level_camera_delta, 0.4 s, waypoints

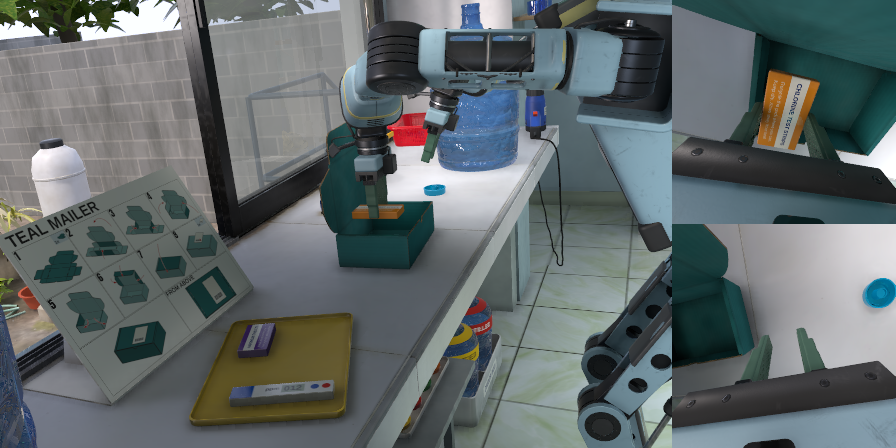R 187 363 1563, -32 94 11, 34 1 94, 34. L 44 406 1312, 0 100 -1, 36 1 93, 54. Base. Camera 524, -4 31 95, 99 11 0

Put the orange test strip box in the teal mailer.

R500500500 L530512610500500500496 B500500500
